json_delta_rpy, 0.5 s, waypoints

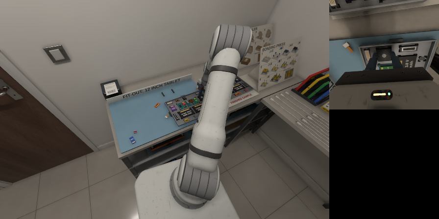R 536 -310 31, 0 0 -100, -99 -13 0, 39. Base. Head -17 52. Camera -4 128 697, 59 -18 -78, -29 -96 0

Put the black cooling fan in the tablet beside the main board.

{"arm": {"position": {"x": 0.4, "y": 0.2, "z": 1.3}, "rotation": {"roll": -0.1, "pitch": -0.1, "yaw": 0.6}, "grip": 0.49}, "base": {"forward": -0.6, "left": 0.0, "turn_left": 0.0}}
